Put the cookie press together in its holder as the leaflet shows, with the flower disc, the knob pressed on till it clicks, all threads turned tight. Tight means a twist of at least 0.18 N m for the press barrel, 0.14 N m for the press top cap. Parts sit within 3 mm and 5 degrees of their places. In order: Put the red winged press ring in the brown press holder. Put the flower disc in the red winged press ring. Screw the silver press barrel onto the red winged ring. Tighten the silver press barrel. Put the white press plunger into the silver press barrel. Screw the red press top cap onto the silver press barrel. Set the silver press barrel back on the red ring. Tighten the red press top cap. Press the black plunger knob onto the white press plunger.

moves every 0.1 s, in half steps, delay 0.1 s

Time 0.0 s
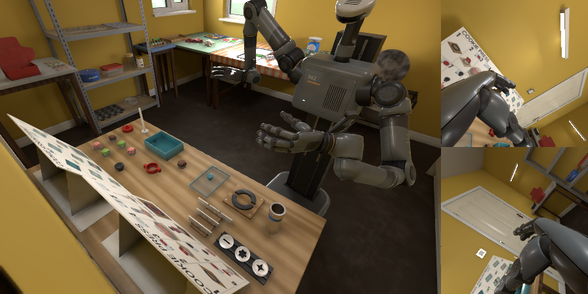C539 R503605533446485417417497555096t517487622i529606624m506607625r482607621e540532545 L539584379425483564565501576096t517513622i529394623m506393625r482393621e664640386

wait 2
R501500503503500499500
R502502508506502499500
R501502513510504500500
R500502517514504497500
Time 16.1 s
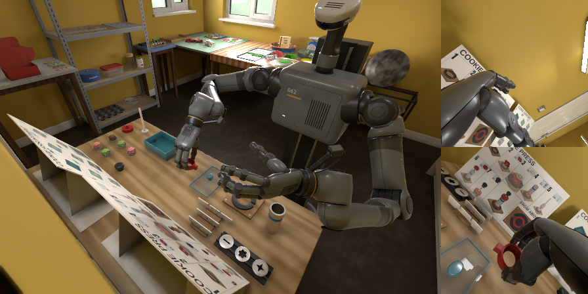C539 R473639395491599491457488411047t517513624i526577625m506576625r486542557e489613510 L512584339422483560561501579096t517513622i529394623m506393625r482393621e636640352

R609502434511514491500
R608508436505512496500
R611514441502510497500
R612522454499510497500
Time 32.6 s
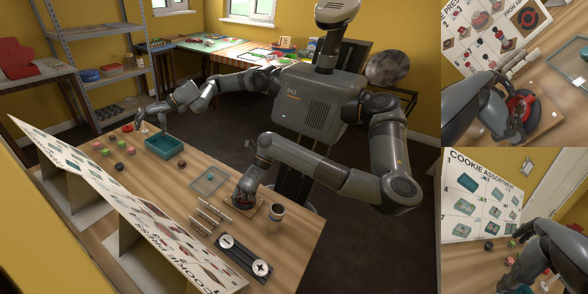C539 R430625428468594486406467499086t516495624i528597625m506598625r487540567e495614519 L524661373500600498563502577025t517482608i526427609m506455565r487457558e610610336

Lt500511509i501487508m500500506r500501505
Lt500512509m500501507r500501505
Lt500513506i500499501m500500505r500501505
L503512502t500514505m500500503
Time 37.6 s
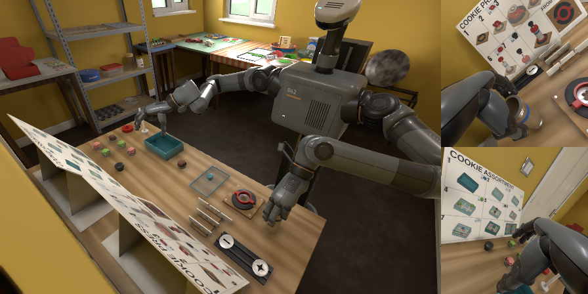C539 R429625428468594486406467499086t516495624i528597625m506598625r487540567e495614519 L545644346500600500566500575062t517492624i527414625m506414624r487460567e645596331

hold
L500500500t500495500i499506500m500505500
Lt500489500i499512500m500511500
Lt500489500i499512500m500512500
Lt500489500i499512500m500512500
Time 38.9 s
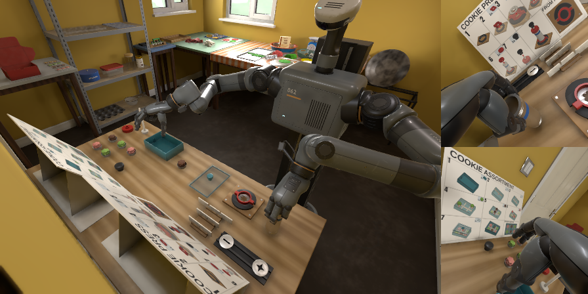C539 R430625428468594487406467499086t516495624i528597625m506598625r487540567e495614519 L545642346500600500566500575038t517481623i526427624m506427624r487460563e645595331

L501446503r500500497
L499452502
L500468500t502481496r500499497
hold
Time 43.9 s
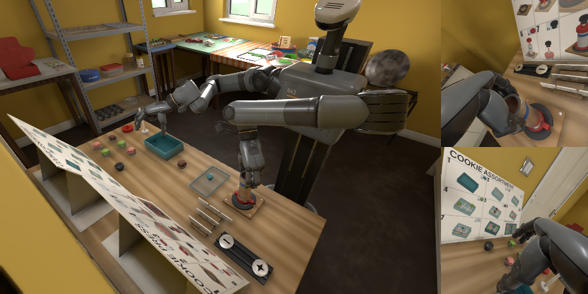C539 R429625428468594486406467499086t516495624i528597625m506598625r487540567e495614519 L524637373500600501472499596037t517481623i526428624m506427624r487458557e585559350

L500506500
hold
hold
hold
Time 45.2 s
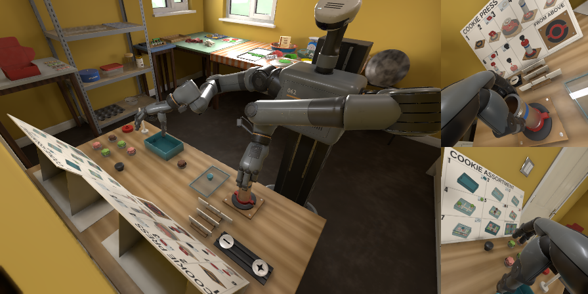C539 R430625428468594486406467499086t516495624i528597625m506598625r487540567e495614519 L524639373500600500550500587037t517481623i526428624m506427624r487458557e599556342

L502502501502610501500
L502502501502598501500e576518475
L501502498502582501500
L498502499502556501500
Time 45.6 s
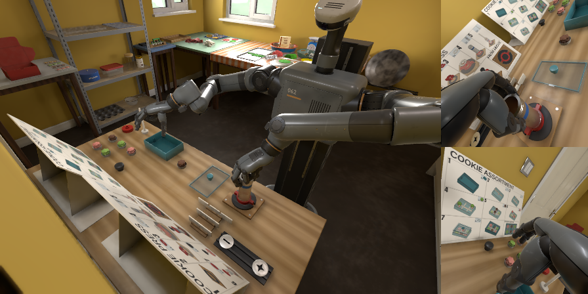C539 R430625428468594486406467499086t516495624i528597625m506598625r487540567e495614519 L524639374501600499597500524037t517481623i526428624m506427624r487458557e617557335

L498502499502524501500
hold
hold
L498502499503500499500t501487498i500507499m500506499
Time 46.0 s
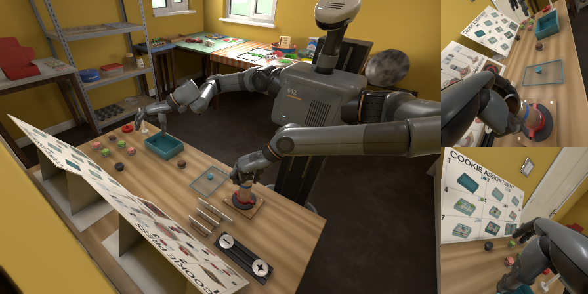C539 R430625428468594486406467499086t516495624i528597625m506598625r487540567e495614519 L524639374500600499600500499037t517481623i526428624m506428624r487458557e622560334

Lt500496500i500502500m500502500
L498500499500502500500t500501500i500499500m500499500
L500500500500496500500t500501500i500499500m500499500
L500500500500474500500t500501500i500498500m500498500
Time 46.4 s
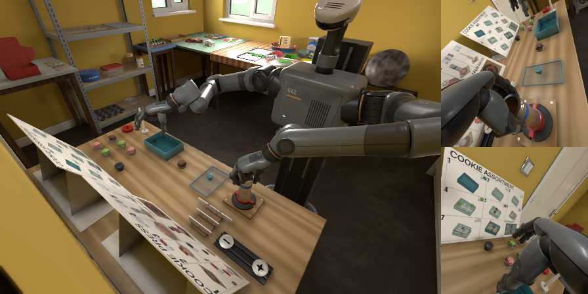C539 R430625428468594486406467499086t516495624i528597625m506598625r487540567e495614519 L524639373500600500600500498039t517482623i526427625m506427624r487458557e622560333

L500500500498448499500t500502500i500497500m500497500
L497498501498422499500t500506500i501493500m500493500r500501502
L497498501500402500500t500507500i501492500m500493500r500501505
L497498501500394500500t500504500m500494500r500502506
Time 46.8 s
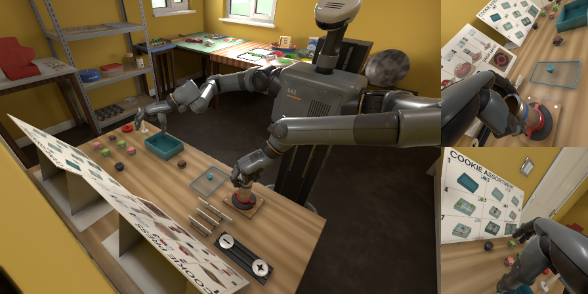C539 R430624428467594487406467499086t516495624i528597625m506598625r487540567e495614519 L524640373501600500595499532046t516485623i526423625m506423624r487458557e616557336

L497498498498394499500r500501506
L498498499498394499500r500501505
L501498498498394499500r500500503
L501500498498396499500
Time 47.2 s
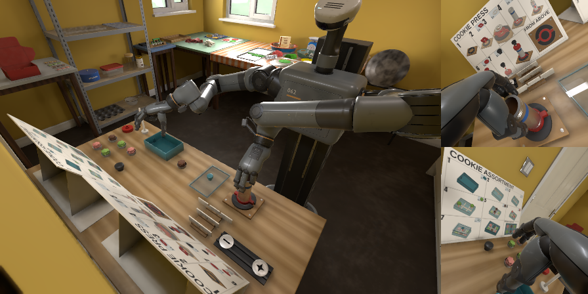C539 R430625428468594487406467499086t516495624i528597625m506598625r487540567e495614519 L523639373500600501544499590056t516489623i527417625m506417624r487460565e598556342

L501502498499396497500
L503502499499394497500e439512543
L503500499499394497500e447490551
L502498501499396497500e459492545
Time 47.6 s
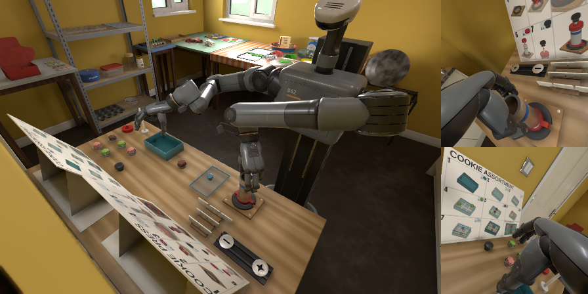C539 R430625428467594487406467499086t516495624i528597625m506598625r487540567e495614519 L524639372500600501468499595056t516489623i527417625m506417624r487460566e584560350

L502498501501396498500e469504530
L501498498500396500500
L501500498500396500500
L501502498501398498500
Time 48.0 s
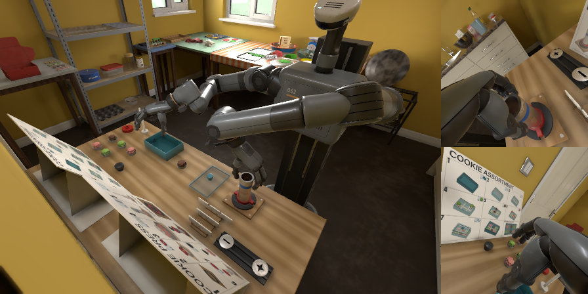C539 R429624428467594486406467499086t516495624i528597625m506598625r487540567e495614519 L524639373500600500411500545056t516489623i527417625m506417624r487460566e577561357

L501500498501398498500
L503500499500406500500e523522470
L503500499500418500500
L501498498502450501500
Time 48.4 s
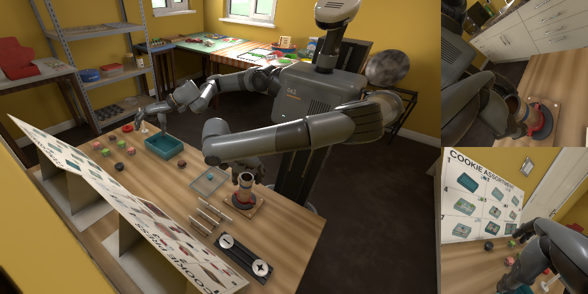C539 R429625428468594486406467499086t516495624i528597625m506598625r487540567e495614519 L524639373500600499404500473056t516489623i527417625m506417624r487460566e579568352

hold
hold
hold
L502502501t500497500i500503500m500503500
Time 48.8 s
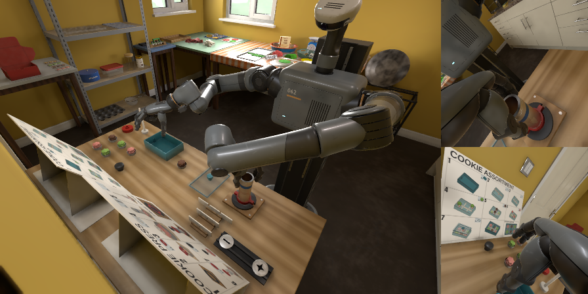C539 R430625428468594486406467499086t516495624i528597625m506598625r487540567e495614519 L524639372500600500412500452056t516489623i527417625m506417624r487460566e582569349

L503502502500500500500t500491500i499508500m500508500
Lt500488500i499512500m500512500
Lt500489500i499511500m500512500
Lt501500500i500499500m500498500
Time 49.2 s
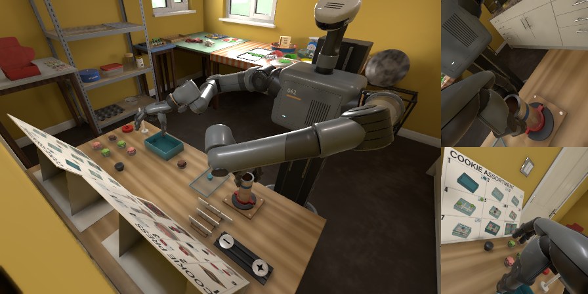C539 R430625428468594486406467499086t516495624i528597625m506598625r487540567e495614519 L525639373500600500412500452042t516482624i526425625m506424624r487460566e582569349

Lt501493499i500500499m500499499r500500498
Lt502485497i500503499m500503498r500500497
L501500498500504500500t501483497i500507499m500507498r500500497
L501500498500526500500t501482496i499512498m500511497r500500497
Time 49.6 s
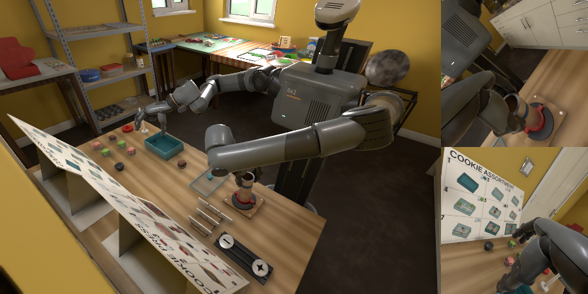C539 R429625428468594486406467499086t516495624i528597625m506598625r487540567e495614519 L525639373500600500412500452039t517480623i526425624m506425624r487460564e582569349

L500500500500552500500r500500497
L499500502500578500500t501482496r500500497
L497500501499594502500r500500497
L497500501499602502500m500510498e487460530
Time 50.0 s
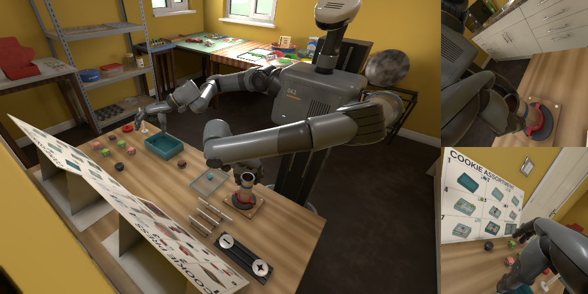C539 R430625428468594487406467499086t516495624i528597625m506598625r487540567e495614519 L525639372500600500401500486037t517479623i526426624m506426624r487460561e579568352

L499500502499604502500r500499498
L500500500499606502500
L498500499499604502500
L497500501499606502500r500499499
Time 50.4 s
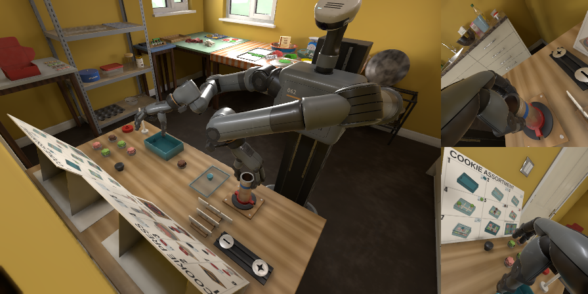C539 R430625428468594486406467499086t516495624i528597625m506598625r487540567e495614519 L524640372500600500419500558037t517479623i526426624m506427624r487459558e578559357

L497500501500604500500
L499500502500604500500
L499500502501602503500e552462478
L499500502501602503500
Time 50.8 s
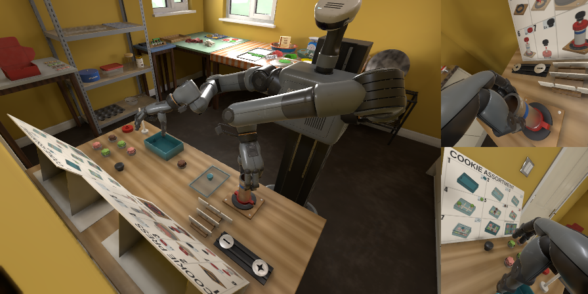C539 R430625428468594486406467499086t516495624i528597625m506598625r487540567e495614519 L524640372501600500484500599037t516479623i526426624m506427624r487458557e585551355

L501502503500604500500
L501502503500604500500
L502502501502602501500
L502502501502602501500e586506460
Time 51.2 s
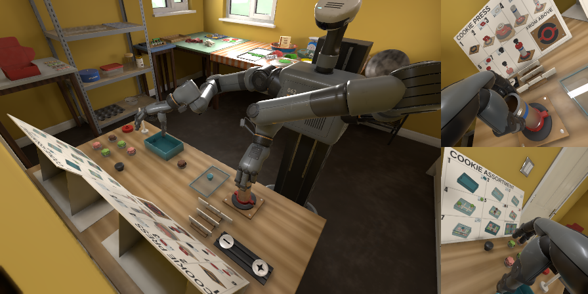C539 R430625428468594486406467499086t516495624i528597625m506598625r487540567e495614519 L524640373500600499558500582036t516479623i526427624m506427624r487458557e599546347

L502502501502602501500
L502502501500590500500
L501502498502576501500
L499500497502552501500
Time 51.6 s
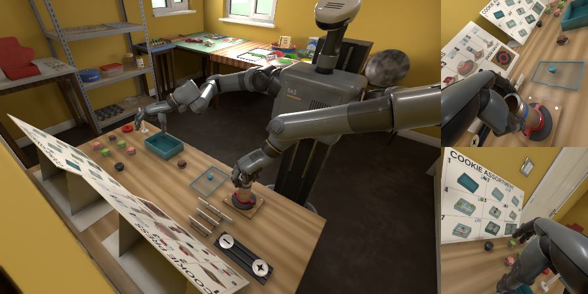C539 R430625428468594486406467499086t516495624i528597625m506598625r487540567e495614519 L524640374500600499598500522036t516479623i526427624m506427624r487458557e615549340

hold
hold
L499500502501500498500
hold
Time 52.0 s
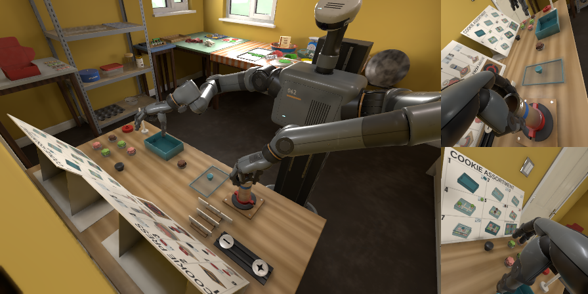C539 R430625428468594486406467499086t516495624i528597625m506598625r487540567e495614519 L524640373500600499600500499036t516479623i526427624m506427624r487458557e620552337

hold
Lt501482496i499510498m500509497r500499499
Lt501491499i500505500m500504499
L500500500500502500500t500501500i500499500m500500501r500501500
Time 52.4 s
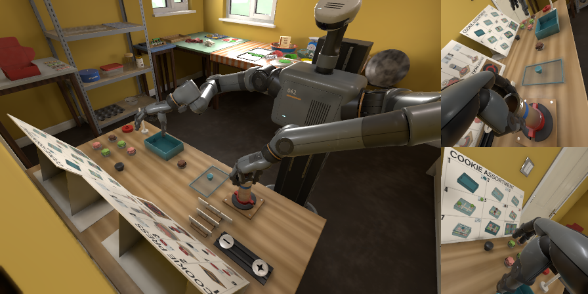C539 R430625428468594486406467499086t516495624i528597625m506598625r487540567e495614519 L524640373500600500600500499037t516480623i526427624m506427624r486457557e619553337

Lm500499500r500501501
L501500498500496500500t500501500i500498500m500498500
L500500500500474500500t500501500i500498500m500498500
L499500502501448498500t500503500i500497500m500497500
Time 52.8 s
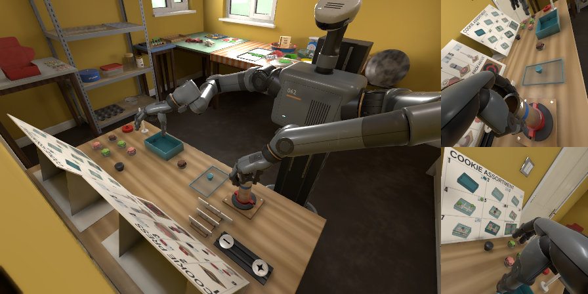C539 R430625428468594487406467499086t516495624i528597625m506598625r487540567e495614519 L524640373500600500600500502041t516482624i526424625m506425625r487458557e620553337

L499498502500424500500t500509500i501493500m500492500r500501504
L496498502498406499500r500501505
L497498501498398499500t500505500r500501506
L497500501498396499500t501501500r500501505
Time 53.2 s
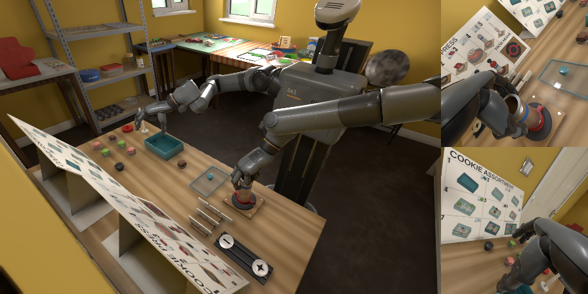C539 R430625428467594487406467499086t516495624i528597625m506598625r487540567e495614519 L524640373501600501583499556056t516490624i527418625m506417625r487459561e610547342

L498500499498394499500r500500504
L501500498498394499500
L501500498498394499500
L503500499498394499500r500500501
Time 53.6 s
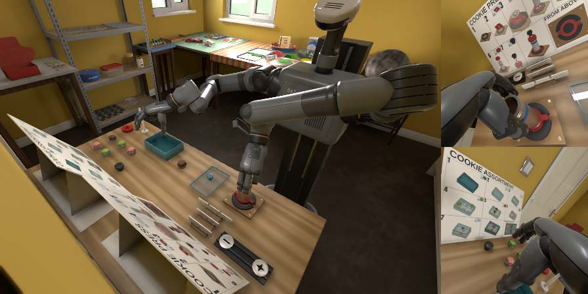C539 R429625428468594487406467499086t516495624i528597625m506598625r487540567e495614519 L524640373500600501519499598057t517490624i527417625m506417625r487459566e593548350

L503500499499396497500
L503500499499396497500
L503500499499396497500
L503500499501396498500e472538509
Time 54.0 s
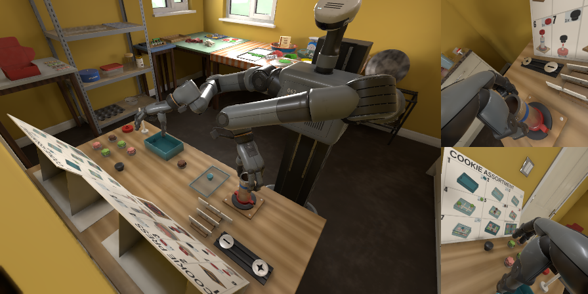C539 R429625428468594487406467499086t516495624i528597625m506598625r487540567e495614519 L524640373500600500444500583057t517490624i527417625m506417625r487460567e581555356

L503502499500396500500e482530505
L503500499500396500500
L503500499500398500500
L502500497501398498500
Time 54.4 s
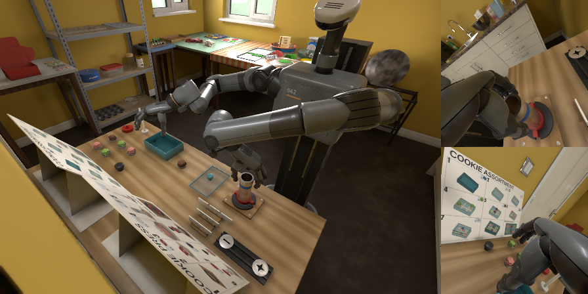C539 R429625428468594486406467499086t516495624i528597625m506598625r487540567e495614519 L524640373500600500402500520057t517490624i527417625m506417625r487460567e577563356

L501500498501404498500
L503500499500416500500
L503500499500448500500
L500500500502480501500
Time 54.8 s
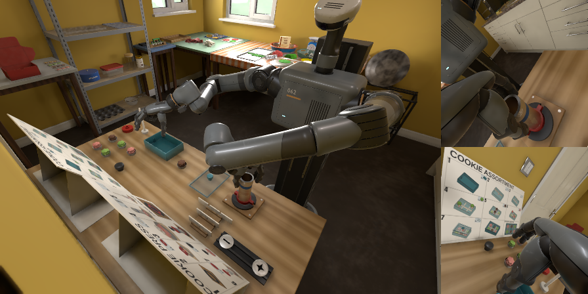C539 R429625428468594486406467499086t516495624i528597625m506598625r487540567e495614519 L525640373500600500410500455057t517490624i527417625m506417625r487460567e581569350

hold
L500500500
Lt500498500i500502500m500502500
Lt500492500i499508500m500508500
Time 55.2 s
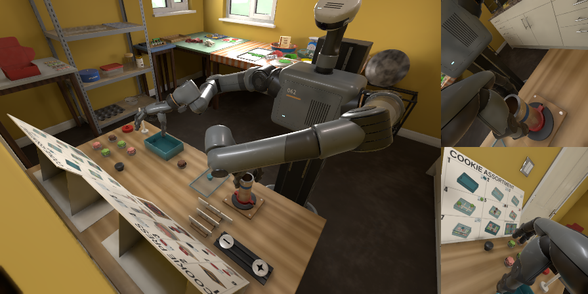C539 R429625428468594486406467499086t516495624i528597625m506598625r487540567e495614519 L525640373500600500412500452057t517490624i527417625m506417625r487460567e582570349

Lt500488500i499512500m500512500
Lt500489500i499512500m500512500
Lt500499500i500505500m500506500
Lt500498499i500501499m500501499
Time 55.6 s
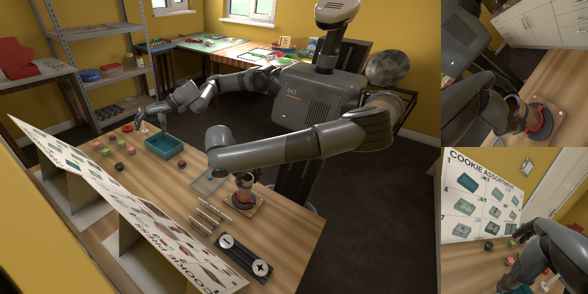C539 R429625428468594486406467499086t516495624i528597625m506598625r487540567e495614519 L525640373500600500412500452039t517482624i526428625m506427625r487460567e582570348

Lt501489498i500503499m500503498r500500498
Lt501481496i499507498m500507497r500500497
L500498500500504500500t501480496i499509498m500509497
L500498500500524500500t501481496i499511498m500511497r500500497e488488514
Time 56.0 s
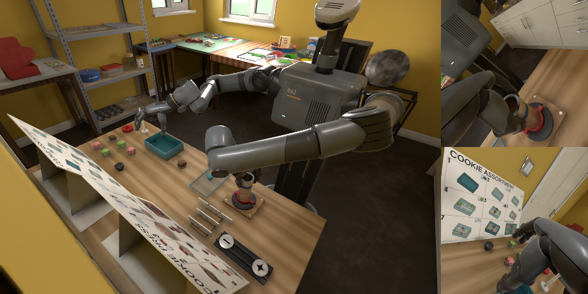C539 R429625428468594486406467499086t516495624i528597625m506598625r487540567e495614519 L525640373500600500412500452037t517481623i526428624m506427624r487459565e582570348

L500498500499550502500r500500497
L500498500499576502500r500500497
L497500501499594502500t501481496r500500497
L497500501499602502500
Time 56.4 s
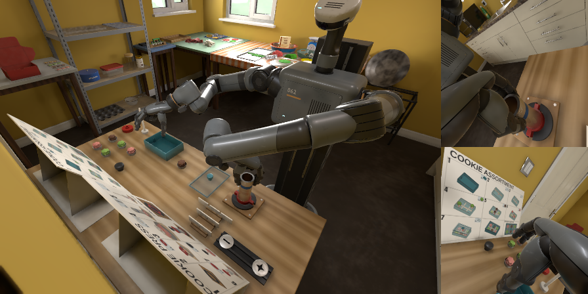C539 R430625428468594487406467499086t516495624i528597625m506598625r487540567e495614519 L525640372500600500400500493036t517481623i526428625m506428624r487459561e579567352

L497500501499604502500m500510497r500499497
L499500502499604502500
L499500502499604502500e515450510
L497500501499604502500r500499499
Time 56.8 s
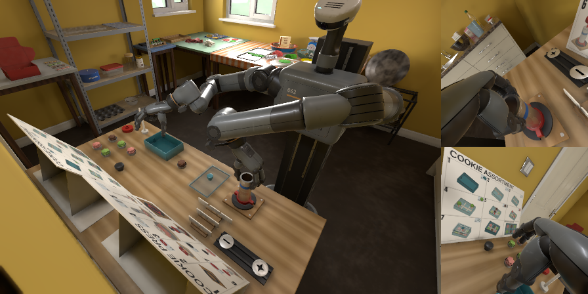C539 R430625428468594486406467499086t516495624i528597625m506598625r487540567e495614519 L524640372500600500424500565036t517481623i526428625m506428624r487459558e578560356

L499500502499604502500
L499500502500604500500
L499500502502604501500
L499500504502604501500
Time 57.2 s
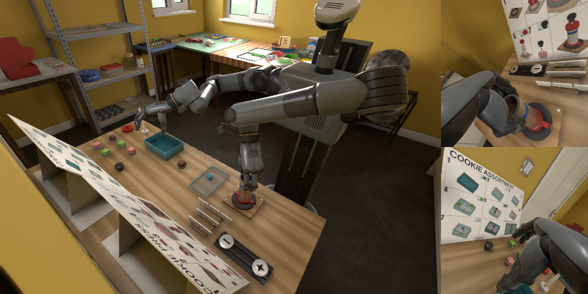C539 R429625428468594486406467499086t516495624i528597625m506598625r487540567e495614519 L524640372501600500491501600036t517481623i526429625m506428624r487458557e584551355

L499500504502604501500e568476465
L501500503502604501500
L503500502502604501500
L504500501502604501500
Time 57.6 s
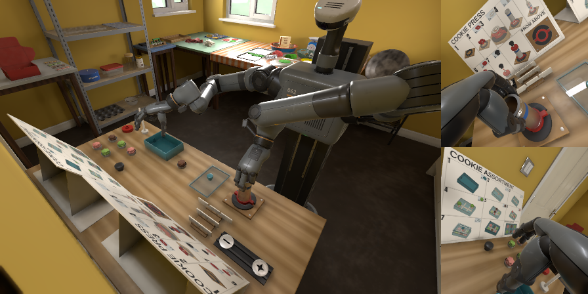C539 R429625428468594486406467499086t516495624i528597625m506598625r487540567e495614519 L523640373500600500564500577036t517481623i526429625m506428624r486458557e598546348

L503500499502602501500e582514462
L504500498502588501500
L504500498502574501500
L501500498503556499500
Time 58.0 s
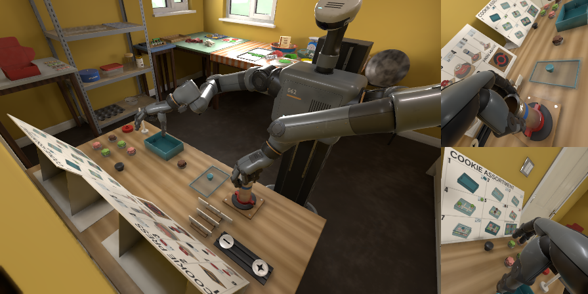C539 R430625428468594486406467499086t516495624i528597625m506598625r487540567e495614519 L524640373500600499599500517036t517481623i526429625m506428624r487458557e615548340

L499500497503528499500
hold
hold
Lt502484497i499508498m500508498
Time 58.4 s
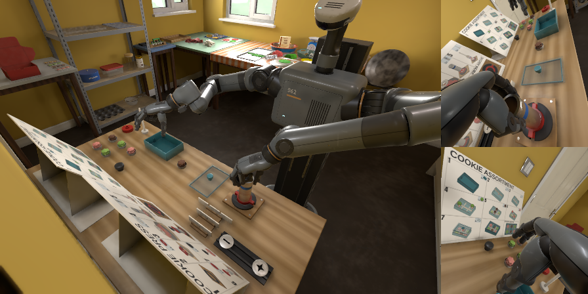C539 R430625428468594486406467499086t516495624i528597625m506598625r487540567e495614519 L524640373500600500600500498036t517481623i526429625m506428624r487458557e619552337

L501500498500500500500t501494499i500503499m500503499
L501498498t500501500i500499500m500499500
L500498500500496500500t500501500i500499500m500499500
L499498502501474498500t500501500i500498500m500498500
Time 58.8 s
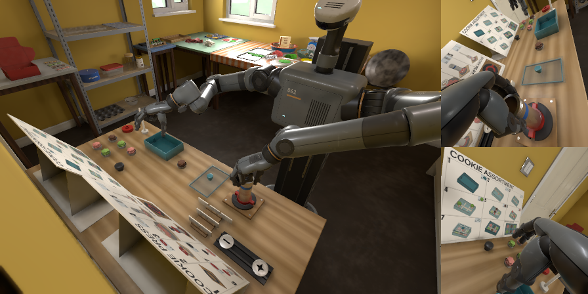C539 R430625428468594487406467499086t516495624i528597625m506598625r487540567e495614519 L524640373500600500600500498039t517483623i526427624m506426625r486458557e620552337

L501500503501448498500t500502500i500498500m500498500
L498500503500424500500t500505500i501494500m500495500r500500501e451476525
L496498502498406499500t500508500i501491500m500492500r500501505
L497498501498398499500t500505500r500502506
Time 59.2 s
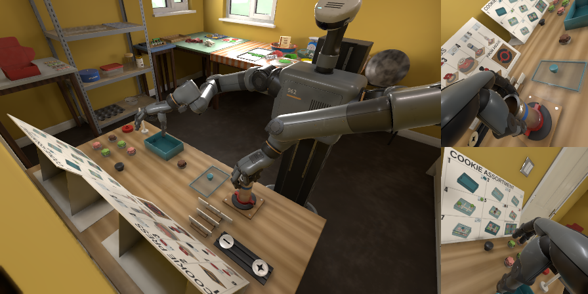C539 R430625428467594487406467499086t516495624i528597625m506598625r487540567e495614519 L524640373500600501592499540047t517486623i526423625m506422625r487458558e614548340

L497500501498396499500r500502506
L498500499498396499500r500501505
L500500500498394499500e418508545
L501500498498394499500
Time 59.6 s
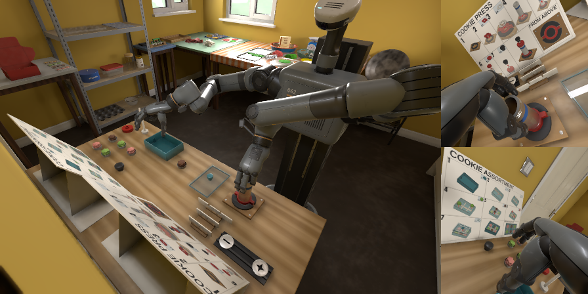C539 R429625428468594487406467499086t516495624i528597625m506598625r487540567e495614519 L524640373500600501537499593057t516490623i527417624m506417625r487460565e597547348

L501500498499396497500
L503502499499396497500
L503502499499396497500
L503502499501396498500
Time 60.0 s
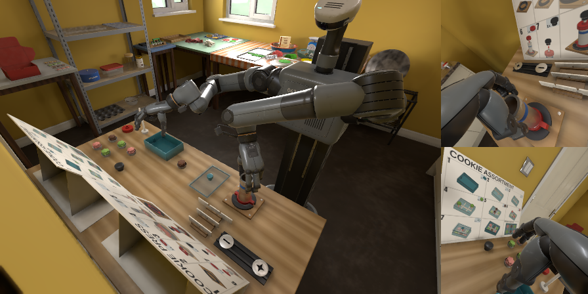C539 R429625428468594487406467499086t516495624i528597625m506598625r487540567e495614519 L524640372500600500462500592057t516490623i527417624m506417625r487460566e583553355

L503500499501396498500
L503500499501396498500e483532503
L503500499500396500500
L503500499500398500500
